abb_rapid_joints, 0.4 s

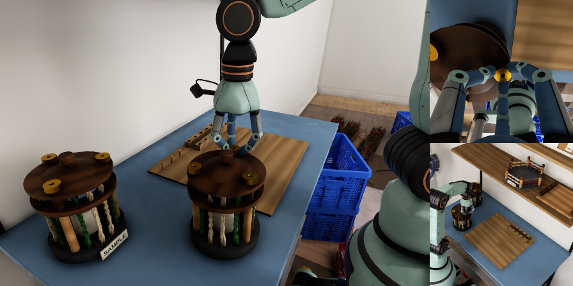R joints -21 -9 117 -4 62 139, 310 117 990, -1 0 -100, -44 -90 0, 20, tips 0 -17 145, 20 6 147, -11 11 145. Torso joints 154. Base. Camera 103 558 1258, 44 -77 -47, -87 -50 0
MoveAbsJ [-21.3,-9.3,117.4,-4.3,61.6,139.2], vmax, fine, tool0;
g_MoveTo 20.1;
Set_thumb [0.0,-17.4,145.4];
Set_index [20.2,6.3,146.8];
Set_middle [-11.1,11.0,145.3];
Set_torso [154.3];
Set_base [0.0,0.0,0.0];

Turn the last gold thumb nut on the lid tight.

MoveAbsJ [-21.1,-9.2,117.3,-4.8,61.5,151.5], vmax, fine, tool0;
g_MoveTo 4.8;
Set_thumb [1.0,0.7,136.3];
Set_index [-14.8,0.3,126.8];
Set_middle [4.9,-7.9,131.3];
